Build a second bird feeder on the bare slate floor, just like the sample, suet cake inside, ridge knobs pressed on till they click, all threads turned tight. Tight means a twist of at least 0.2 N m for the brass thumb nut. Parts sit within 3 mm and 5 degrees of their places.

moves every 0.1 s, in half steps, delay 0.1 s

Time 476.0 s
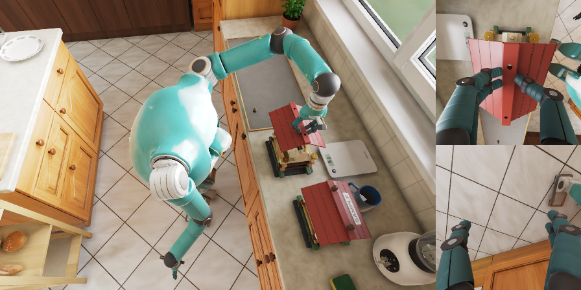C560 R442862270501600500519500598126t500425646i512574647m488574647e479753311 L578683372504600500401504487018t500519645i512484646m488484646e557640442

L505504460502500499500
L503502470502500499500
L502502483
L501504495
L500506500
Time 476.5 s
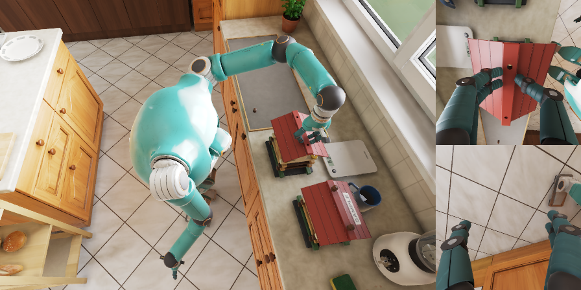C560 R442862270501600500519500598126t500425646i512574647m488574647e479753311 L579684363505600503401505487018t500519645i512484646m488484646e557640432

L498508501
L500510500
L500510500
L500506500
hold
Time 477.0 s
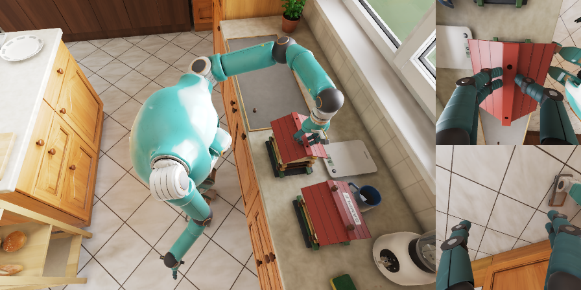C560 R442862270501600500519500598126t500425646i512574647m488574647e479753311 L579686363505600502401505487018t500519645i512484646m488484646e558641432

hold
L500510500
L498520501
L499524503503498501500e501504502
L501518502
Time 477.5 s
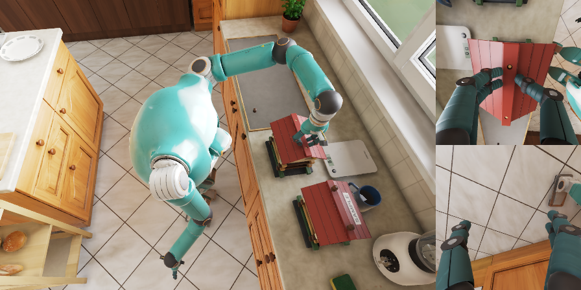C560 R441862270501600500519500598126t500425646i512574647m488574647e479753311 L579689363505600502401505487018t500519645i512484646m488484646e558642433

L500508500
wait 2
L500502500t500482493i500515495m500514495
Lt500494498i500505499m500505499
Lt500501500i500499500m500499500
L500502500500500500500t500502500i500498500m500498500
Lt500503500i500497500m500497500
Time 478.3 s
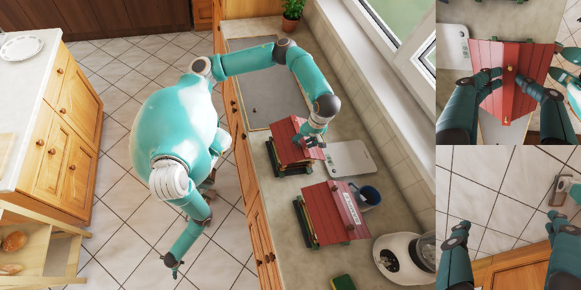C560 R441862270501600500519500598126t500425646i512574647m488574647e479753311 L579691363505600503401505487021t500521645i512482647m488482646e558643433

Lt500503500i500497500m500497500
hold
Lt500501500i500496500m500497500
L498496501
L497480506t500501500m500498500
L493464516497500499500
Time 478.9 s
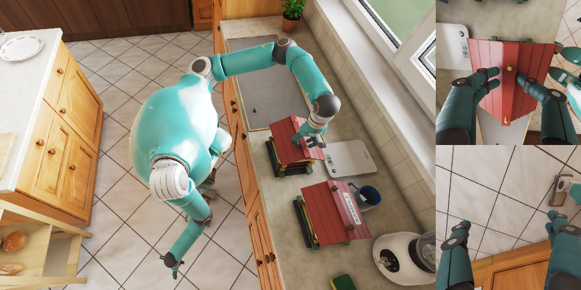C560 R441862270501600500519500598126t500425646i512574647m488574647e479753311 L579691363505600503401505487029t500524645i512477647m488478647e558643433

L489454532496500500500m500499500
L485456541496500500500
L489472529
L494490510
hold
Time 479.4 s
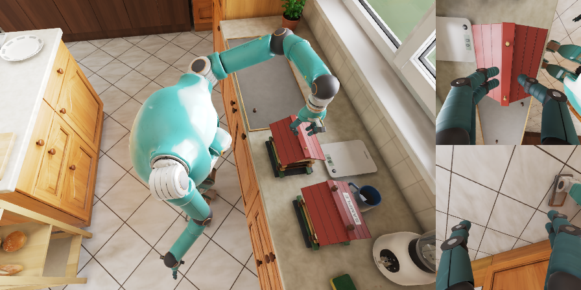C560 R442862270501600500519500598126t500425646i512574647m488574647e479753311 L576681370505600500401505486031t500525645i512477647m488477647e556638441

hold
B500500501
B500500510
B500500525
B500499542
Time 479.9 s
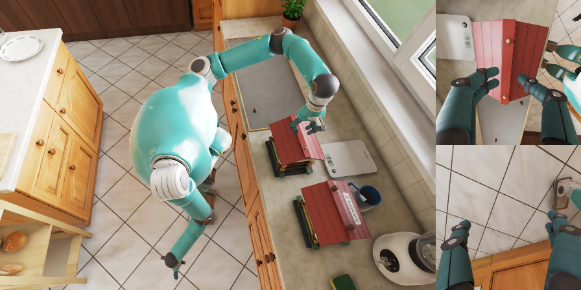C560 R444862269501600500517500599126t500425646i512574647m488574647e480753311 L576681372505600501401505484031t500525645i512477647m488477647e556638442

B500499556
B500499563
B500499563
B500498558
B500499548
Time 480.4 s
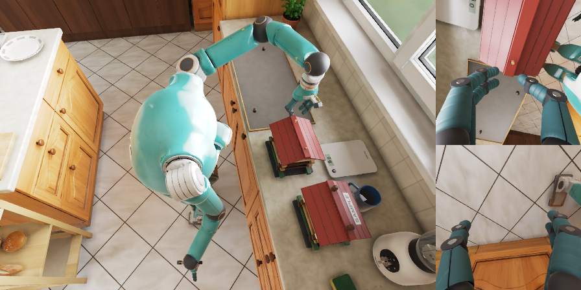C560 R467862268501600500495500600126t500425646i512574647m488574647e493753315 L575681397504600502407505464031t500525645i512477647m488477647e541638459

B500499532
B500500514
hold
hold
hold
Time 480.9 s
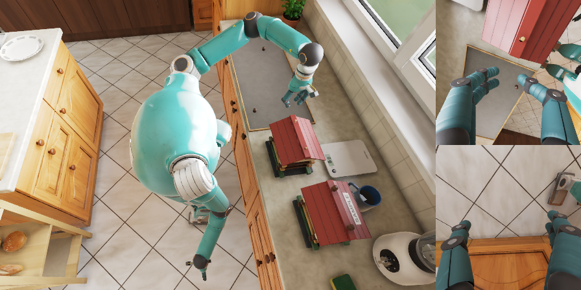C560 R476862268500600500487500599126t500425646i512574647m488574647e499753319 L573682406504600502410505456031t500525645i512477647m488477647e532638467

hold
L493502511t500497500i500504500m500503500
L487508526i500503499
L480532542t500490497i500509498m500508498
L474560555499500503500t500498500i500502500m500502500
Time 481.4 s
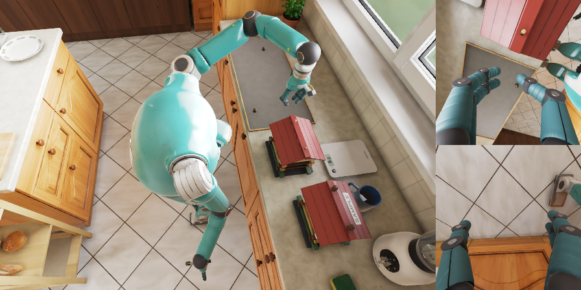C560 R476862268501600500487500599126t500425646i512574647m488574647e499753319 L571683409504600502410505456025t500522645i512479646m488479647e531639469

L474580566t500491497i500508498m500508498
L474586571499500503500t500503502i500498501m500498501
L465584571498500504500i500497501
L453580569
L439574566e440524568
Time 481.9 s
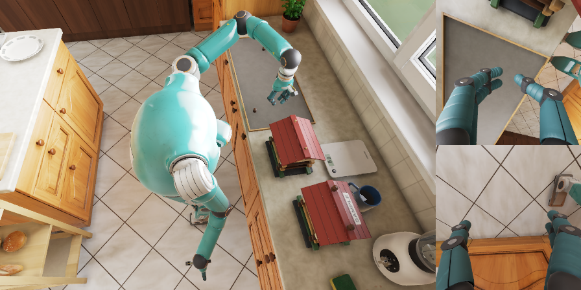C560 R476862268501600500487500599126t500425646i512574647m488574647e499753319 L563705427502600501410502456021t500519645i512482646m488481646e523649488

L429568560499500503500e434516562
L427558550
L434548541
L446538531499498503500
L462524522
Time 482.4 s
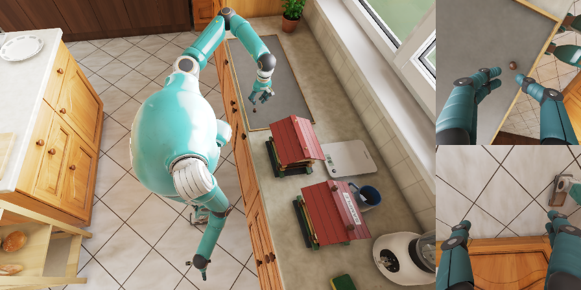C560 R476862268501600500487500599126t500425646i512574647m488574647e499753319 L545721442501600501410501456023t500521646i512480647m488481647e507655504

L481512511
hold
hold
hold
L506516487
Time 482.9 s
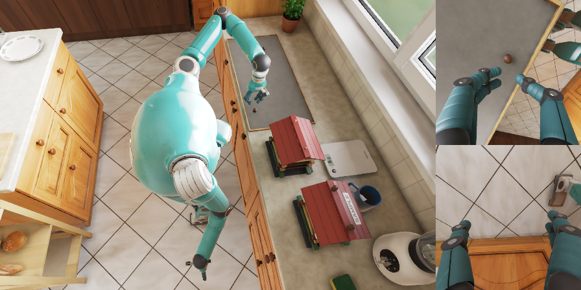C560 R476862268501600500487500599126t500425646i512574647m488574647e499753319 L542723444500600500410500456023t500521646i512480647m488480647e502656507

L511532475
L511540475498502501500
L509538483
L503532494
L501522497
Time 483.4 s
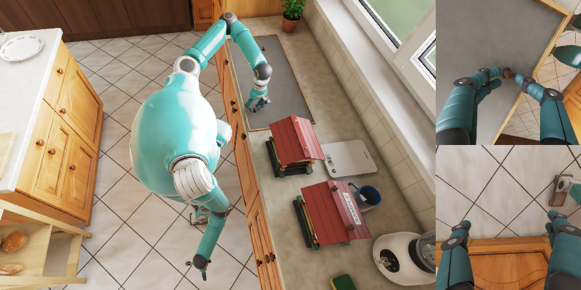C560 R476862268501600500487500599126t500425646i512574647m488574647e499753319 L544732439499600500410499456023t500521646i512480647m488480647e508660504

L500512500
hold
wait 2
Lt500495500i500505500m500505500
hold
Lt500495500i500505500m500505500
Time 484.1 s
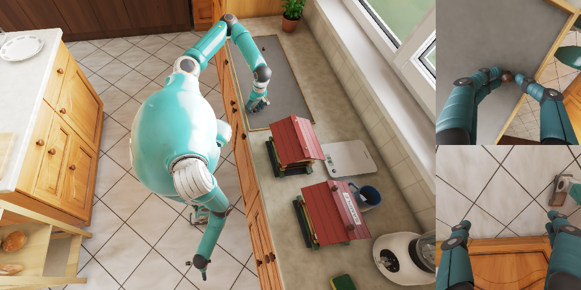C560 R476862268501600500487500599126t500425646i512574647m488574647e499753319 L544734439500600500410500456021t500520646i512481647m488481647e509662504

Lt500495500i500505500m500505500
Lt500495500i500505500m500505500
Lt500497500i500502500m500505500
Lm500501499
Lt500491496i500507497m500506497
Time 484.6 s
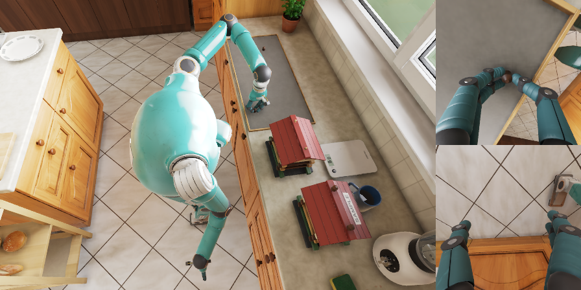C560 R476862268501600500487500599126t500425646i512574647m488574647e499753319 L544734439500600500410500456009t500514646i512486647m488488647e509662504

Lt500483492i500514494m500511495
Lt500478488i500518492m500516493
L500490500
L500474500t500480490i500518492m500514494
L508452493t500481490e503472494
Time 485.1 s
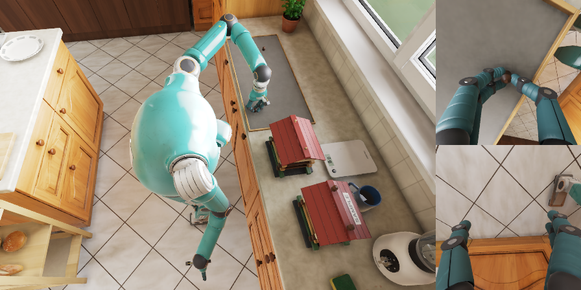C560 R476862268501600500487500599126t500425646i512574647m488574647e499753319 L544733439500600500410500456005t500511645i512487647m488490646e509662504

L520436483500498500500e514466485
L538424471500494500500
L555420459500492500500
L565420448500490500500
L568420442502490499500
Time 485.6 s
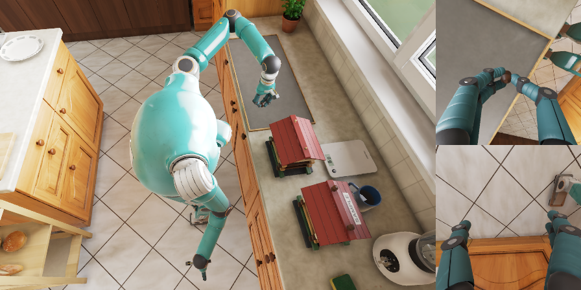C560 R476862268501600500487500599126t500425646i512574647m488574647e499753319 L551716433500600499412500453005t500511645i512487647m488490646e514654498

L561422434502490499500
L552424426500490500500e552462423
L539424419500490500500e543456419
L521424413500490500500
L516436412500490500500
